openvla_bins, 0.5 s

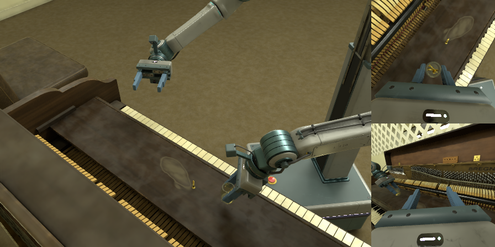R -120 -116 1071, -17 67 -72, -98 -9 15, 68. L 115 180 909, -46 59 67, 18 -67 72, 39. Camera 1599, -3 -73 -68

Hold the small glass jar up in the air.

128 128 128 128 128 128 158 82 58 128 128 126 128 67
